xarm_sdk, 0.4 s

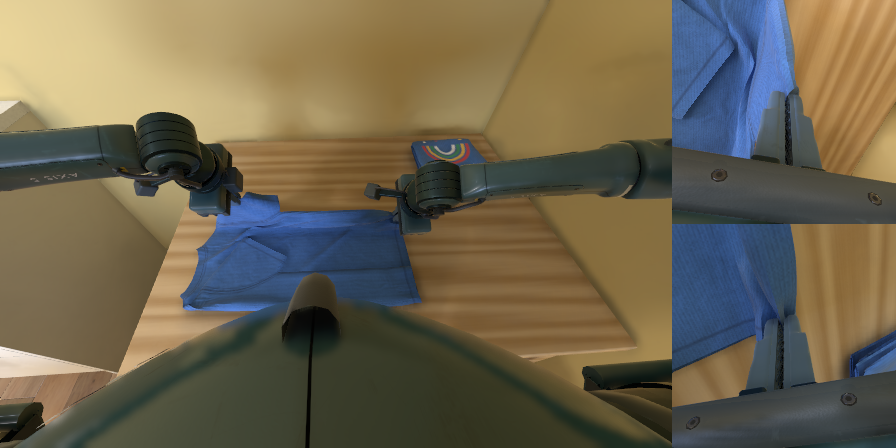R 466 -174 821, 47 1 -88, 88 -2 47, 3. L 473 177 894, 44 -1 -90, 90 -1 44, 2. Base. Head -4 52. Camera 104 -5 1266, 61 -4 -79, -7 -100 0
right.set_servo_cartesian([465.8, -173.6, 821.1, 152.0, -0.7, 89.4])
right.set_gripper_position(22)
left.set_servo_cartesian([473.2, 177.0, 894.4, 154.2, 0.2, 89.4])
left.set_gripper_position(15)
base.move(0.0, 0.0, 0.0)
head.move(-3.9, 52.0)

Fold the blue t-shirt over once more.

right.set_servo_cartesian([452.8, -173.6, 814.3, 145.9, -1.1, 89.6])
right.set_gripper_position(7)
left.set_servo_cartesian([427.3, 177.6, 873.0, 149.7, 0.2, 89.4])
left.set_gripper_position(11)
base.move(0.0, 0.1, 0.0)
head.move(-4.0, 52.0)
